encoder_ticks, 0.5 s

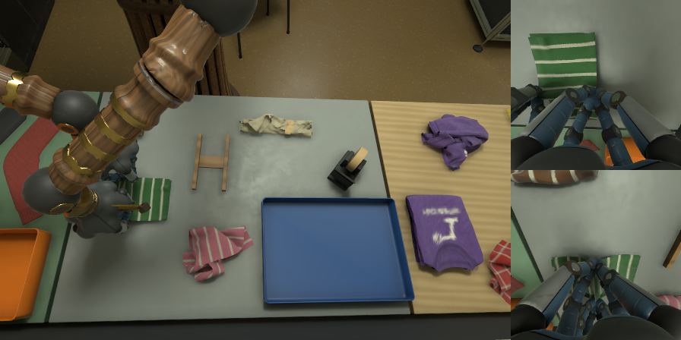R joints 22 83 -125 98 72 -56 40, 605 -44 53, 5 1 -100, 71 70 4, 2, tips 0 -9 181, 7 2 182, 0 12 181, -11 -3 179. L joints 4 78 -118 60 95 -61 -79, 735 -46 53, -4 0 -100, 71 70 -3, 1, tips 0 9 181, 12 2 181, 0 -12 180, -7 -1 183. Torso joints 479. Base. Camera 890 266 800, -37 7 -93, 1 100 7
2300,2989,620,3163,2865,1414,2504,2,0,-9,181,7,2,182,0,12,181,-11,-3,179,2096,2933,709,2728,3131,1351,1153,1,0,9,181,12,2,181,0,-12,180,-7,-1,183,479,0,0,2048

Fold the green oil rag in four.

2312,3024,637,3204,2886,1399,2500,0,0,21,160,-36,0,151,0,-28,151,26,0,152,2120,2965,721,2783,3128,1330,1187,0,0,-22,160,-27,0,151,0,27,152,37,0,151,477,0,0,2048
